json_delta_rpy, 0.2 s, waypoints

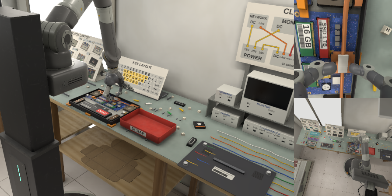R 524 102 31, 9 0 -100, 100 -4 9, 22, tips 0 -24 158, 30 125 157, 0 22 160, -30 125 157. Base. Camera -566 -876 768, 74 50 -45, 59 -81 6

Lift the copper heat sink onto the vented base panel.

{"arm": {"position": {"x": 0.3, "y": 0.9, "z": -5.3}, "rotation": {"roll": 0.1, "pitch": -0.2, "yaw": 0.0}, "thumb": {"thumb_x": 0.0, "thumb_y": 0.1, "thumb_z": 0.1}, "index": {"index_x": 0.0, "index_y": -0.1, "index_z": 0.1}, "middle": {"middle_x": 0.0, "middle_y": 0.3, "middle_z": 0.1}, "ring": {"ring_x": 0.0, "ring_y": 0.1, "ring_z": -0.1}}}
